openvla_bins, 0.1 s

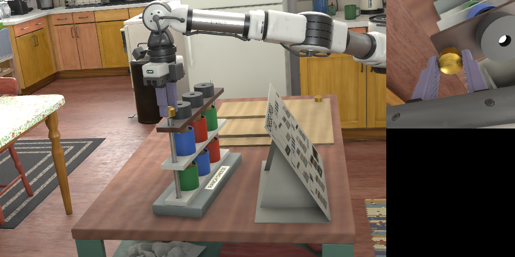R -59 -46 1315, 10 94 31, 50 -32 81, 30. Base. Camera 1501, -10 -94 -31

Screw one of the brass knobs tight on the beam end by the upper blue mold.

128 128 128 132 168 141 63 128 128 128
